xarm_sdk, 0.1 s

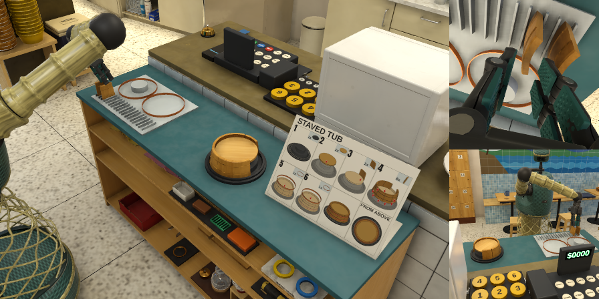R 717 30 111, 31 -15 -94, 11 99 -12, 30. Camera -227 -1496 1052, 59 51 -62, 65 -76 0
arm.set_servo_cartesian([716.7, 30.0, 111.1, -172.7, 18.7, 175.8])
arm.set_gripper_position(226)

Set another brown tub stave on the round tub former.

arm.set_servo_cartesian([719.6, 28.1, 98.9, -172.7, 18.7, 176.2])
arm.set_gripper_position(135)
